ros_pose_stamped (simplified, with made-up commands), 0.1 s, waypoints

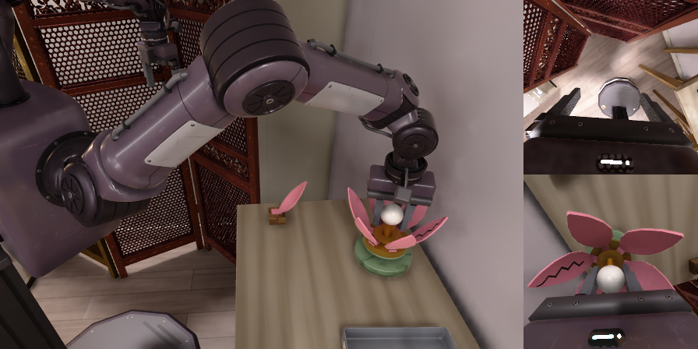R 452 -542 100, 7 3 -100, -36 93 0, 41. L 479 147 237, 0 0 -100, 0 -100 0, 110. Base. Camera -110 -655 577, 65 51 -57, 60 -80 -3
right_pose: {position: {x: 0.4523, y: -0.5424, z: 0.0999}, orientation: {x: -0.183, y: 0.982, z: 0.008, w: 0.035}}
right_gripper: {position: 0.0414}
left_pose: {position: {x: 0.4792, y: 0.1465, z: 0.2365}, orientation: {x: -1.000, y: 0.000, z: 0.001, w: 0.001}}
left_gripper: {position: 0.1100}
base: {forward: 0.0000, left: 0.0000, turn_left: 0.000}

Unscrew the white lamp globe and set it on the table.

right_pose: {position: {x: 0.4510, y: -0.5426, z: 0.0976}, orientation: {x: -0.407, y: 0.913, z: 0.012, w: 0.032}}
right_gripper: {position: 0.0366}
left_pose: {position: {x: 0.4793, y: 0.1464, z: 0.2367}, orientation: {x: -1.000, y: 0.000, z: 0.001, w: 0.000}}
base: {forward: -0.0002, left: -0.0001, turn_left: -0.001}
